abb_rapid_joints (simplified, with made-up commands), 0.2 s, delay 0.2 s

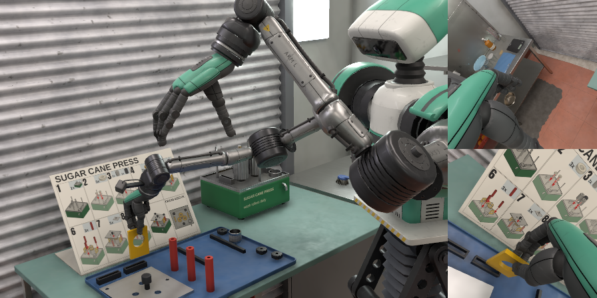R joints 52 30 -46 61 15 -84 79, 623 -346 124, -1 0 -100, 50 -86 0, 3, tips 15 36 125, 23 55 125, 7 54 126, -10 43 56, -22 42 50. L joints 89 41 -44 95 62 -109 38, 513 212 522, -1 -1 -100, -100 0 1, 96, tips 15 12 123, 21 -106 124, 4 -106 125, -13 -107 122, -28 -104 102. Torso joints 448. Base. Camera 629 1106 739, -17 -95 -26, -98 19 -4
T_ROB_R: MoveAbsJ [52.4,29.7,-45.8,61.4,15.1,-84.5,79.0], v10, fine, tool0;
T_ROB_R: g_MoveTo 3.1;
T_ROB_R: Set_thumb [14.7,36.5,124.6];
T_ROB_R: Set_index [23.2,55.1,125.4];
T_ROB_R: Set_middle [6.6,54.1,126.0];
T_ROB_R: Set_ring [-9.9,43.0,55.8];
T_ROB_R: Set_little [-21.8,42.1,50.4];
T_ROB_L: MoveAbsJ [88.8,41.0,-44.3,95.3,62.4,-108.7,38.3], v10, fine, tool0;
T_ROB_L: g_MoveTo 96.0;
T_ROB_L: Set_thumb [15.1,12.0,123.1];
T_ROB_L: Set_index [21.1,-105.7,124.2];
T_ROB_L: Set_middle [4.0,-106.2,125.3];
T_ROB_L: Set_ring [-12.5,-106.9,121.5];
T_ROB_L: Set_little [-28.1,-104.4,102.2];
Set_torso [447.7];
Set_base [0.0,0.0,0.0];

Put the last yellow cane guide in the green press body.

T_ROB_R: MoveAbsJ [52.9,29.0,-46.0,60.2,14.8,-84.2,78.9], v300, fine, tool0;
T_ROB_R: g_MoveTo 0.0;
T_ROB_R: Set_thumb [15.7,52.1,119.1];
T_ROB_R: Set_index [21.8,48.0,122.7];
T_ROB_R: Set_middle [5.6,44.4,121.1];
T_ROB_R: Set_ring [-10.0,43.2,55.6];
T_ROB_R: Set_little [-21.3,41.7,51.1];
T_ROB_L: MoveAbsJ [88.6,41.1,-44.4,94.6,62.3,-108.2,37.7], v300, fine, tool0;
Set_base [-67.9,-40.6,-0.1];
